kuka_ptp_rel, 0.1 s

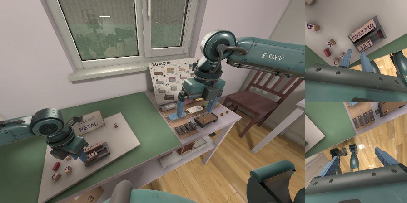R joints 120 60 -97 123 -67 98 -116, 346 -231 251, 0 0 -100, 0 -100 0, 110. L joints 93 57 -103 122 85 -80 38, 377 219 70, 0 0 -100, -45 -89 0, 28. Torso joints 291. Base. Camera 114 -20 495, 78 -19 -59, -23 -97 0

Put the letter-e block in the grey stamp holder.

L: PTP_REL {A1 -0.18, A2 1.46, A3 0.40, A4 0.21, A5 0.31, A6 -0.58, A7 7.66}
